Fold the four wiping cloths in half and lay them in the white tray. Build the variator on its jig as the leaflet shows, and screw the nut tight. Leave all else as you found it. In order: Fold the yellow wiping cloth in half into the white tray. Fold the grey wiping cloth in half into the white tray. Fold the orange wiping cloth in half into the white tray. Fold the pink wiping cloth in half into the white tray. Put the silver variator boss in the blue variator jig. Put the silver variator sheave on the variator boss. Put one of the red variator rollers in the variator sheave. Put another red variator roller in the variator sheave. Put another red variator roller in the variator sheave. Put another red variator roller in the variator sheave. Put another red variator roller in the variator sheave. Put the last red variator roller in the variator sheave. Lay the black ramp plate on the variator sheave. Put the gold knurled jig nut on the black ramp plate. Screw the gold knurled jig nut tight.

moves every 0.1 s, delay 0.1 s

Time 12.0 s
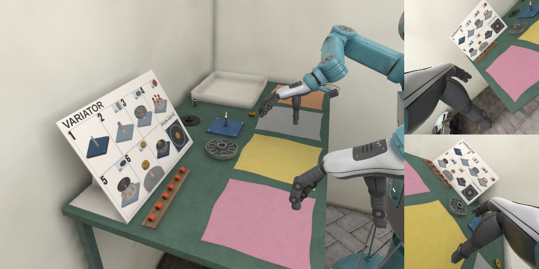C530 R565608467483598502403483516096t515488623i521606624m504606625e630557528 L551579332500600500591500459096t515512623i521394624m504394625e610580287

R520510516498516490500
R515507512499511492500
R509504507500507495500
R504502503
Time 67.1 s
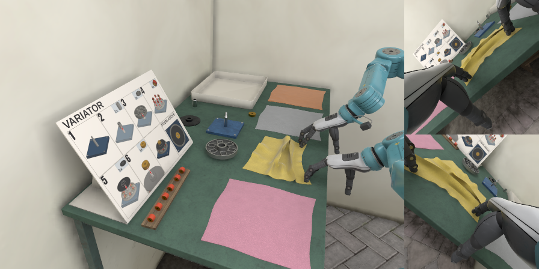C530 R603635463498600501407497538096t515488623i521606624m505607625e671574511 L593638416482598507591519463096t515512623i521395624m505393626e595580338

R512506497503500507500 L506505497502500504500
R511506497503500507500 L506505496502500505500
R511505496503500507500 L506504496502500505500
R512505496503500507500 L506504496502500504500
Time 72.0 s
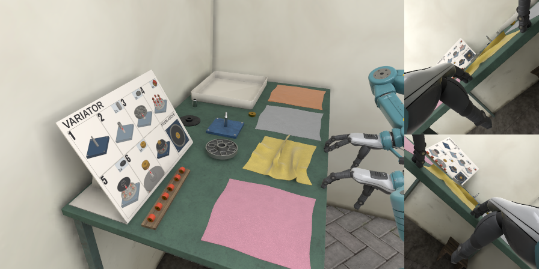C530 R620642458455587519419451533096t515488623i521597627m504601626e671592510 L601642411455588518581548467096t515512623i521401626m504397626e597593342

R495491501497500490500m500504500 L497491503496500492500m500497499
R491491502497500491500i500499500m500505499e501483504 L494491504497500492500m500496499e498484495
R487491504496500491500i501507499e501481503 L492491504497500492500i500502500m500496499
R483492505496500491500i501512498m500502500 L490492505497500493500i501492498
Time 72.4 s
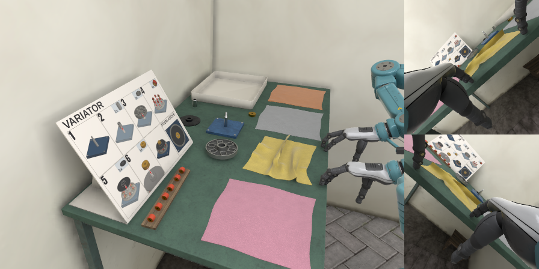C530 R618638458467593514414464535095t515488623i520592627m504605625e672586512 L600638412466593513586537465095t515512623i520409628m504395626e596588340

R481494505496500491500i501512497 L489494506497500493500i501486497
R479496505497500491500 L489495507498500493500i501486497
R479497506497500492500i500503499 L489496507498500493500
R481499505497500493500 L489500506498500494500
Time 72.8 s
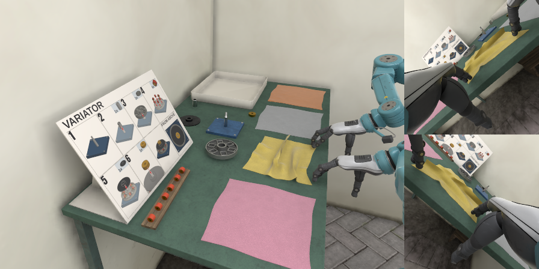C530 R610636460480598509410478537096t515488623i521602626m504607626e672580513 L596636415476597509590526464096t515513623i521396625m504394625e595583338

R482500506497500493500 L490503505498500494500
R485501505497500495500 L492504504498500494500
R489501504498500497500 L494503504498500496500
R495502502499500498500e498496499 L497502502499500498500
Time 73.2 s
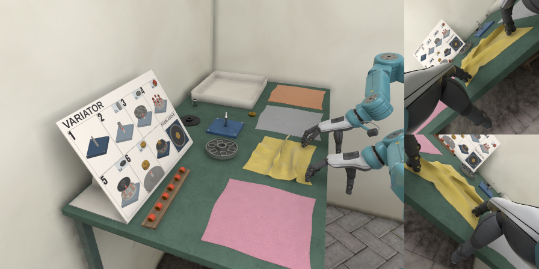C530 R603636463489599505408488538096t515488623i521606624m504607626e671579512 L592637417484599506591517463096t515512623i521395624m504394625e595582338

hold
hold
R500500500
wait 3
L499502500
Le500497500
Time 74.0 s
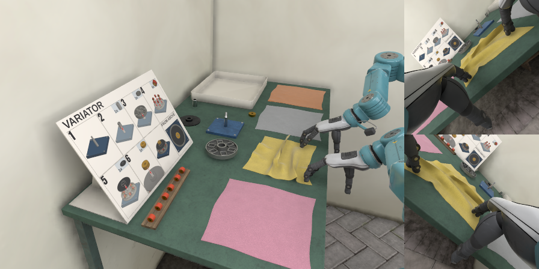C530 R603636463490599504408489538096t515488623i521606624m504607626e671577512 L592637417485599505592516463096t515512623i521395624m504394625e595582338

hold
Lm499499500
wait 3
R499501500 L500502500m499499501
R499502500
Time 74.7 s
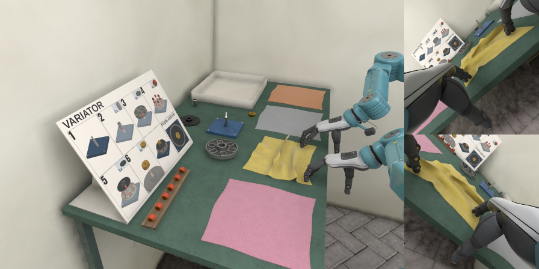C530 R603636463490599504408489538096t515488623i521606624m504607626e671577512 L592638417485599505591516463096t515512623i521395624m504394625e595581338

R500503500
R500503500
hold
Lm500499500
hold
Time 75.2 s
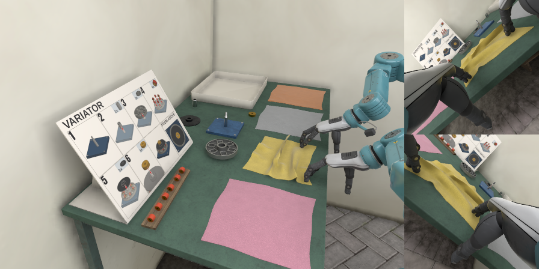C530 R603637463489599505408488538096t515488623i521606624m504607625e671578511 L592638417484599505591517463096t515512623i521395624m504394626e595581338

Rm501499500
hold
hold
hold
Lm500499499
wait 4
Lm499499501
hold
hold
hold
Lm500499500
hold
hold
hold
R501502500
R506503498500499500500 L503502498
R513503496501499501500m500498501 L507502497500501499500
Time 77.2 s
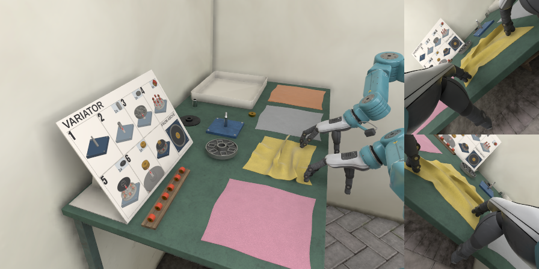C530 R603637463489599505408488538096t515488623i521606624m504608625e671578511 L592638417485599505591516463096t515512623i521394624m504393625e595581338

R517503494501500501500 L509502496
R517504494500500501500m500495501 L510502496m500503501
R517504494500500501500 L510503496m500504501
R516504494500500501500m500494501 L509503496m500506501
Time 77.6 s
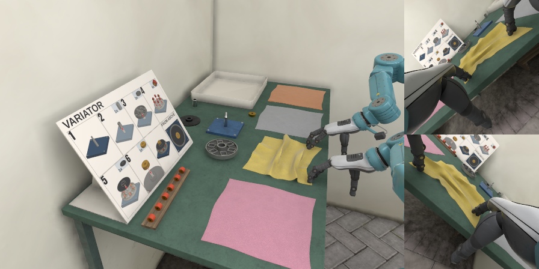C530 R609638461486599506408485537096t515488623i521606624m504610625e672579512 L596638415485599506591516462096t515513623i521394624m504389625e595582337

R511504496m500493501 L506503497500500499500m500508501
Rm499492501 L503502499m500509501
R502503500500500499500 L502502500500500499500m500510502
Rm499491502 Lm500510502
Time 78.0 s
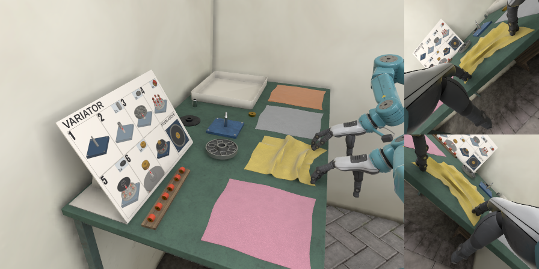C530 R612638459484599506409483537096t515488623i521606624m504609624e673581513 L598638415484599506591517463096t515513623i521394624m504389624e595583337

Rm500491502 Lm500510502
Rm500490502 Lm500511502
Lm500512502
R501503500m500489502
Lm500512502
Lm500512502
Rm499489502 Lm500513502
hold
Rm499488502
Lm501513502
hold
Lm501513502
hold
Rm500488502 Lm500513502
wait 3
Rm500489501
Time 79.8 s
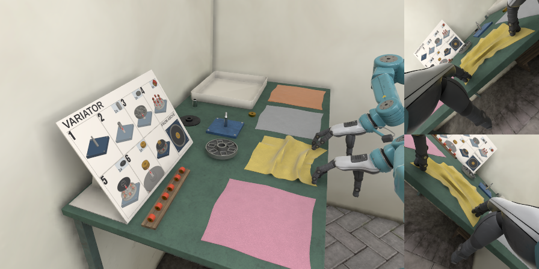C530 R612638459484598507409482537096t515488623i521606624m504606625e673581513 L597638415483598507591518463096t515512623i521394624m504395625e595583337

hold
Lm501513501
Rm500490501
hold
hold
Rm500491501
hold
hold
Lm501511502
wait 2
Rm501491502 Lm500511502
hold
Rm501492502
Lm500510501
Lm501510501
Rm500492501
L500500500500500500500
L500499499499500498500
L500497499499500496500m500507501
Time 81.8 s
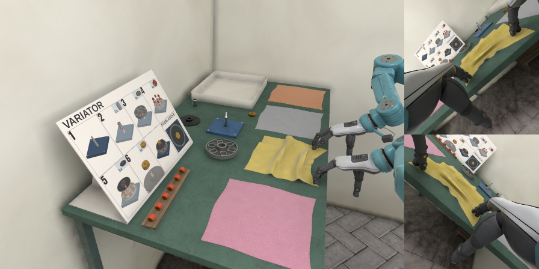C530 R612638459484598507409482537096t515488623i521606624m504606625e673581513 L598637415483598507591519463096t515512623i521394624m505398626e595583337

L498495500499500496500
L495493502499500496500m499502500
Rm500492501 L489493505498500495500m499496499
L485495507498500495500m500492499
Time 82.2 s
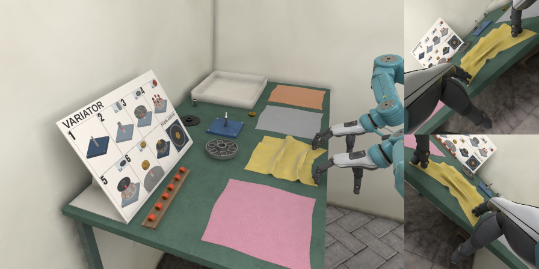C530 R612638459484598507409482537096t515488623i521606624m504606625e673581513 L596635415489599505592512462096t515512623i521394624m504402627e595581336

L485498507498500495500m500492499
L489501506498500496500
L492504504499500497500
Rm499492501 L495506502
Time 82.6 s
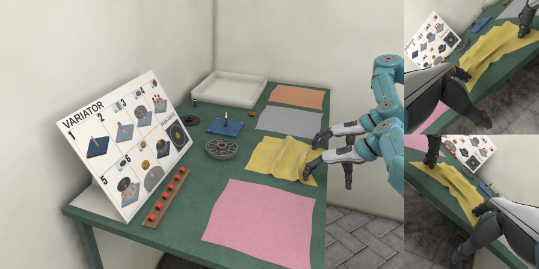C530 R612638459484598507409482537096t515488623i521606624m504606625e673581513 L591635417495600502592505462096t515512623i521394624m504394625e595579337

L498504501500500499500
hold
Rm500493501
hold
Lm500498500
hold
hold
R501503500
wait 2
Lm501497500
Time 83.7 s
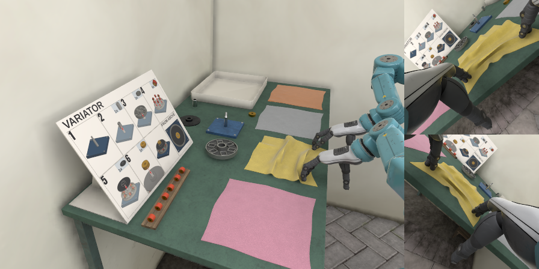C530 R612638459484598507409483537096t515488623i521606624m504606625e673581513 L590636418496600502593504462096t515512623i521394624m504394625e595580337

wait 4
R503503500 L501502499
R506503500499500498500m501493502 L506502496m500497500
R509503501 L511502492
R510503501 L513502491
R510503501499500497500 L513502491m500503500
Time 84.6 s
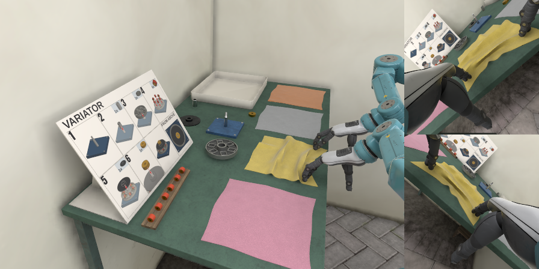C530 R614638459484599506409483537096t515488623i521606624m505608625e674581514 L593636416496600502592504462096t515512623i521394624m505389625e595580336

R510503501m499490501 L513502492499500500500m500505500
R511504501m498490501 L513502492m499506501
R511504501499501498500m498489501 L513502492m499506501
R510504501499501497500 L511502493m499506501
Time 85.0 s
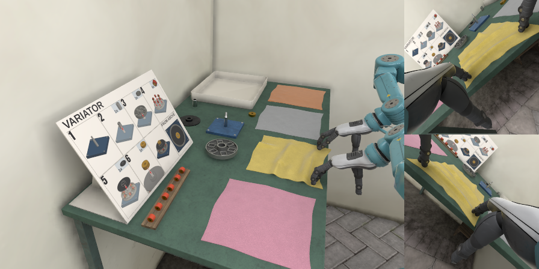C530 R618638459485599506408484536096t515488623i521606624m506608625e675581515 L598636413495600502592505462096t515513623i521394624m505390624e596581335

Rm497489502 L507502495m499507501
Lm499507502
R502504501m497488502 Lm499507502
Rm497487502 L500502500m499508502
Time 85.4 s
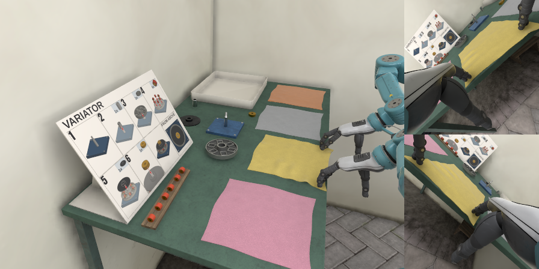C530 R620638459486599506408485536096t515488623i521606624m505608625e676581515 L601636411495600502592505462096t515513623i521394624m504391625e596582334

hold
Lm499509502
Rm497486501
hold
Lm500509502
hold
hold
Rm498488502 Lm499509501
hold
Lm499509501
hold
hold
hold
Rm499488502
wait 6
Rm498489502
hold
hold
hold
hold
Lm499507502
hold
hold
hold
hold
hold
Lm499506501
hold
hold
Rm498489501 L499499501500499499500
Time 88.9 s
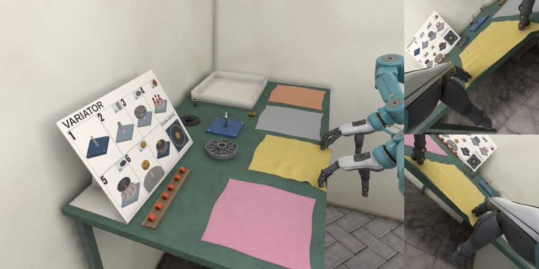C530 R620637459485599506408484536096t515488623i521606624m504606626e676581515 L601636411495600502592506462096t515512623i521394624m504395626e596582334

L498497502m500505500
L495497505
L491497508m500498499
L489499509500500499500m500495499
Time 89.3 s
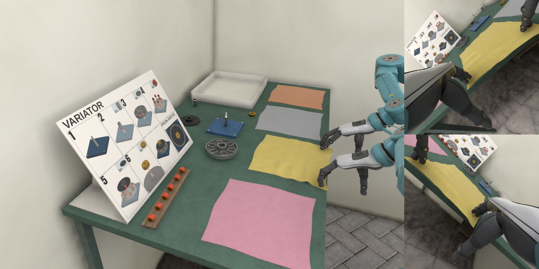C530 R620637459485599506408484536096t515488623i521606624m504606625e676581515 L599635412495600502593505463096t515512623i521394624m504400626e596581334

L489501508m500495499
Rm499490501 L492504506m500496500
L495505504
hold
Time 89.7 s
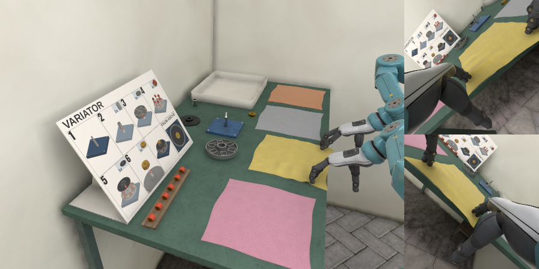C530 R620637459486599506408484536096t515488623i521606624m504606625e676581515 L596636415496600502593504462096t515512623i521394624m504394625e595581336

L499503500m501498500
hold
Rm499490502 Lm501497500
Lm501496499
hold
R502504501 Lm501495499
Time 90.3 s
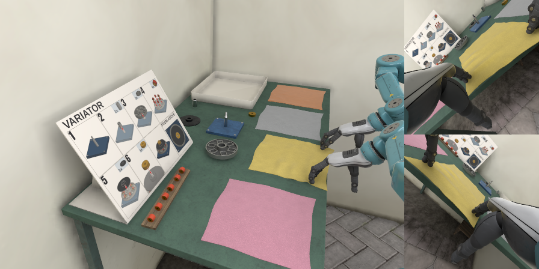C530 R620637459486599506408484536096t515488623i521606624m504606625e676581515 L595636415495600502593505463096t515512623i521394624m504395625e595582336

Lm501496500
L499501500m501496500
R501503501 Lm501496500
hold
hold
Lm500497500
Rm499491501
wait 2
R502504501 L501501500m500498500
R504504500 L507501498m500499500
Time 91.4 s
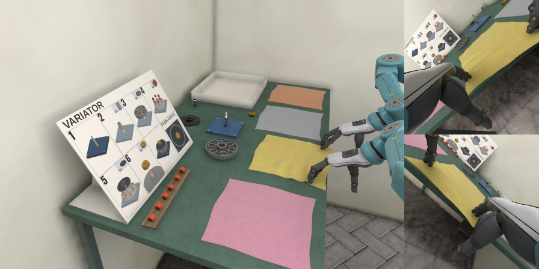C530 R620637460486599506408485537096t515488623i521606624m504606626e676581515 L595636415496600502593505463096t515512623i521394624m505392625e595582336

R506503499 L512502495
R507503498499501498500m499491501 L515501494m499502501
R507504498 L515501493m499504501
R507504498m499492501 L515502494m499505501
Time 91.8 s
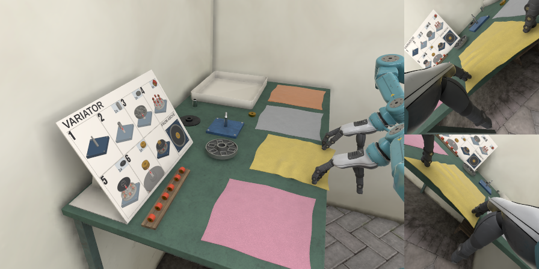C530 R621637459486599505408485537096t515488623i521606624m504606625e676581515 L599636414496600502593505463096t515513623i521394624m505389625e596583336

R507503498 L514502494m500506501
L509502497m500507501
Rm500491501 Lm500507501
Lm500508501
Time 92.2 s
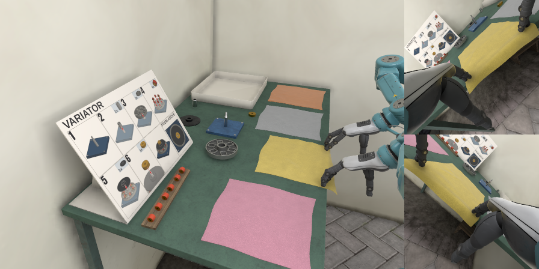C530 R623637458486599505408485537096t515488623i521606624m503606625e676582515 L604636411495600502593505462096t515513623i521394624m504390625e596584336

hold
Lm500509501
Lm499508502
Rm501492502 Lm499509502
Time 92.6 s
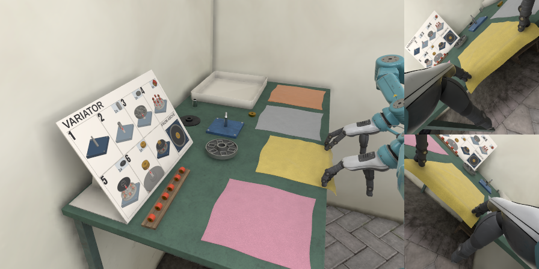C530 R623637458486599505408485537096t515488623i521606624m503606625e676582515 L604636411495600502593505463096t515513623i521394624m504391624e596584336

hold
L501502499
L501502499499500499500
R501504499 Lm500508501
hold
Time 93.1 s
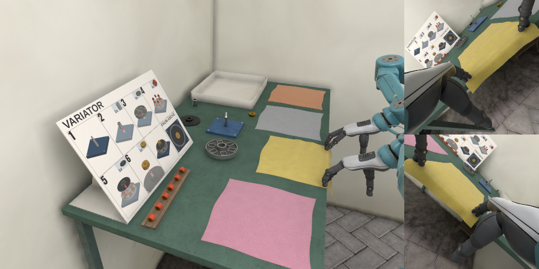C530 R623637459486599505408485538096t515488623i521606624m504606626e676582515 L604636411495600502592506462096t515512623i521394624m504393625e596584336

Rm500492501 Lm500508501
hold
Lm500507502
Rm501492501
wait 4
R501503499500500500500t500503501i500496501m500497500 L501503500500500501500t500491501i500508501m500502500
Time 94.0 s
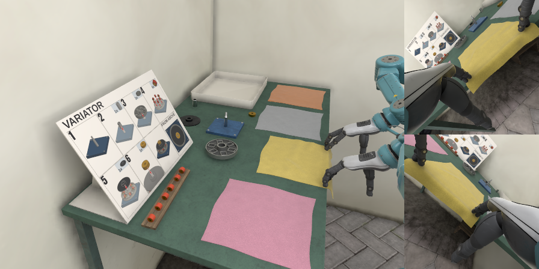C530 R623637459486599506409485538096t515488623i521606624m504606625e676582515 L604636411494600502592506462096t515512623i521394624m504394626e596583336

R501503499501500502500t500509501i500491501m500499500 L501503500501500503500t500485502i500514502m500500499
R501502499502500505500t500511501i500488501m500500501 L501502500503500506500t500494502i500505502m500501500
R501501500503500508500t500512500i500488500m500500501 L500502501504500509500t500491501i500505501m500505500
R500501500504500510500t500502501i500498501m500496500 L499502501505500512500t500497499i500502499
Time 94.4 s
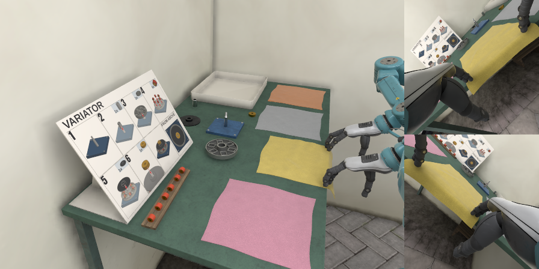C530 R623638458480598508410479537088t516497624i521596625m504606626e676583515 L604636411487599505592514463089t515503625i521403626m504395625e596585337

R499500501505500512500t500508501i500496501m500491500 L499502501505500514500t500499499i500507499m500509500e500506508
R498501501505500513500t500503500i500498500m500496500 L499501501505500515500t500500499i500500499m500512500
R498501501505500513500t500501499i500498499m500494500e495508494 L499501501506500515500t500499500i500499500m499500500
R499501500505500513500t500499499i500499499m500491499 L499502501506500515500t500489500i500504500m500499500
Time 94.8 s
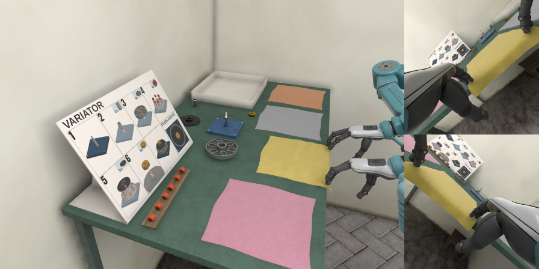C530 R622638459463592515415460535076t516504625i521591626m504600626e675587514 L603637412467594513587535464077t515499624i521408626m504406625e596588340

R499501500505500514500t500503500i500498500m500497500 L499502501506500515500t500498500i500502500m500502500
R498502501505500514500t500501500i500499500 L499503501505500515500t500496500m500504500e502509513
R498502500505500513500m500497500 L498503501505500515500t500491500i500506500m500508500
R498503500505500513500t500504500i500497500m500496499e502520495 L498503502506500514500t500503500i500500499m500503500e509530497
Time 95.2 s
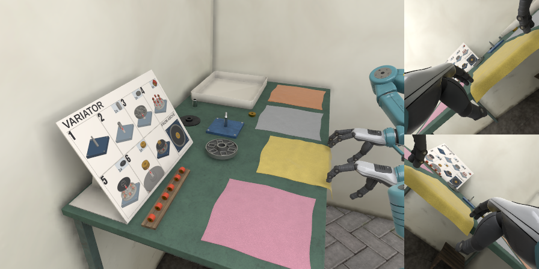C530 R621638460446581522425442531073t516505625i521590625m504596626e673591511 L602637413448583521576556468071t515494624i521409626m504407626e597592344

R498503501506500514500t499499500i500501500m500499500e507525496 L498503501506500514500i500499500e513540488
R498503502506500514500t499500500i500499500m500499500e508525497 L497503499506499515500t500507500e513534490
R497502501505500514500t500497500i500502500m500498500e508522496 L497503501506500516500i500499500e511524495
R497503501505500514500e509522496 L497503501506500515500e510520497
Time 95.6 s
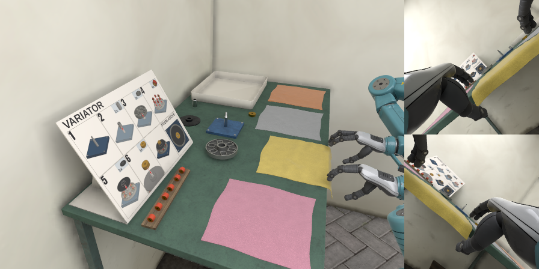C530 R620638460431567528438426526071t515505625i521589625m504592625e675600509 L600638414432568527563574475072t515496625i521409625m504409626e601605342

R497503501506500514500e509521495 L497503501506500515500e509517499
R497503501506500515500e509520495 L497504501506500515500e508516500
R497503501505500515500e510519495 L497503502506500515500e509516499
R497504502505500514500e510519495 L497503502505500515500e510516498
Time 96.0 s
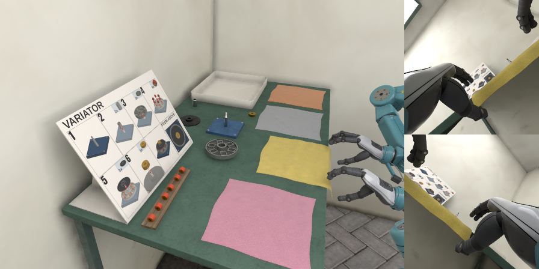C530 R618638461419548534456412519072t515503625i521590625m504590625e678609507 L599638414419548533545588482072t515496625i521410625m504409626e605612341

R496504502505500514500e510518494 L497503502505500514500e511516497
R496503501505500513500e510517494 L497503501505501513500e511515496
R497503501505500512500e509515494 L497503501505501512500e510514496
R498503501504499509500 L498503501503500509500
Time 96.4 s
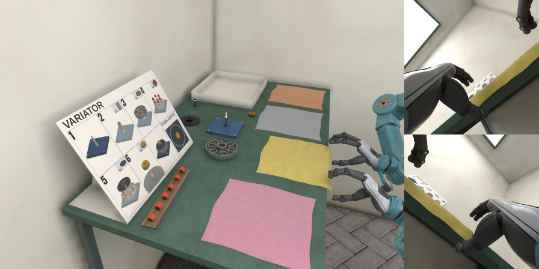C530 R616639462411528537474404511072t515503625i521590625m504590625e683617504 L597639415411528536526596489072t515496625i521410625m504409626e609619340

R499502501502499506500e506508497 L498502501502500506500e506508498
R499501500501500503500
hold
hold
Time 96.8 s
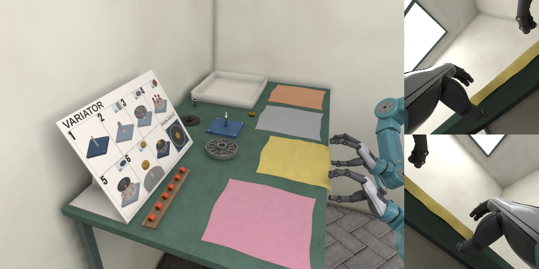C530 R615639462409520537482402508072t515503625i521590625m504590625e685621503 L596639415409520537518598492072t515496625i521410625m504409626e612623339

L500500500
hold
hold
hold
L500499500
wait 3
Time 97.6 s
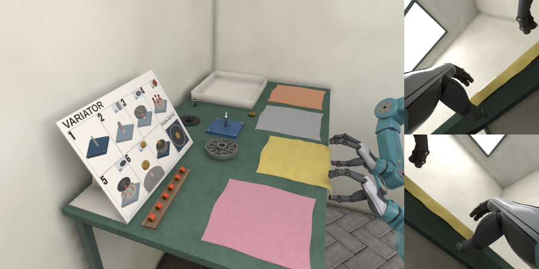C530 R615639462409520537481402508072t515503625i521590625m504590625e685621503 L596639415409520537519598492072t515496625i521410625m504409626e611622339

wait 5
Le504504497
Le511511489
Le517517484
Le520518483
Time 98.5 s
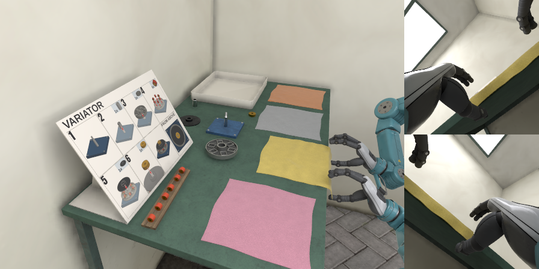C530 R615639462409520537481402508072t515503625i521590625m504590625e685621503 L596639416409520537519598492072t515496625i521410625m504409626e613624337

L500500500e521517484
Le523517485
Le523516487
Le517511491
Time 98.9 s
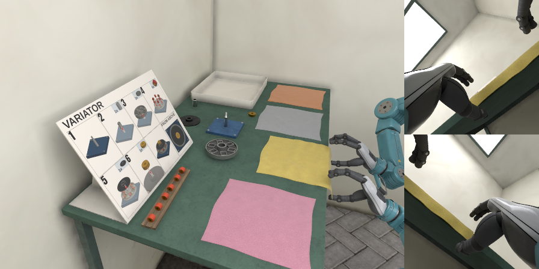C530 R615639462409520537481402508072t515503625i521590625m504590625e685621503 L596639416409521536519598492072t515496625i521410625m504409626e622632330

hold
hold
hold
R497498501 L497500501501500501500
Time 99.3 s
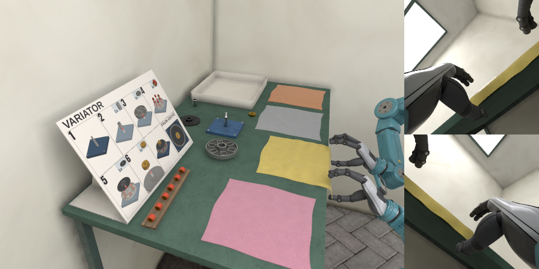C530 R615639462409520537481402508072t515503625i521590625m504590625e685621503 L596639416409520537519598492072t515496625i521410625m504409626e626635327

R494497503e504501502 L495500502
R493496503500500501500e506502502 L494499502501500501500
R494497503e505501502 L494499502
R496497502e502500502
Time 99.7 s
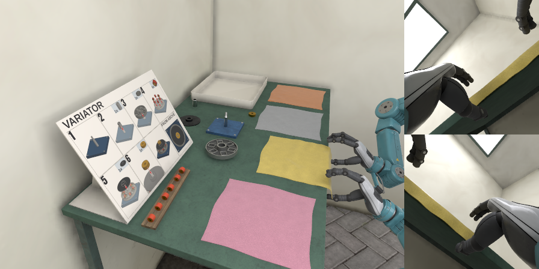C530 R613638463409520537482402508072t515503625i521590625m504590625e686621503 L594638416409519537517598493072t515496625i521410625m504409626e626634328

hold
hold
hold
R501500499t500504500i500495500m500495500 Lt500496500i500506500m500505500
Re506504500 L501500500
